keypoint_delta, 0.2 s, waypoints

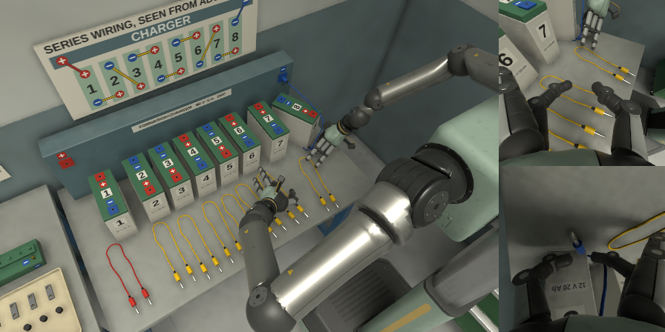R 299 1151 904, -50 86 9, -33 -9 -94, 25, tips 0 -22 129, 23 100 132, 0 20 131, -23 97 134. L 144 1041 634, 42 52 74, 85 7 -52, 30, tips 0 25 145, 23 -101 130, 0 -23 146, -23 -103 129. Base. Camera 1918, 2 82 57, 100 -2 0

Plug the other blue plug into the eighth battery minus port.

R495507502498499496501500504t500500500i500504496m500500500r500505495 L500500500504500498496500502t500500500i500498499m500499500r500500501 B500500500
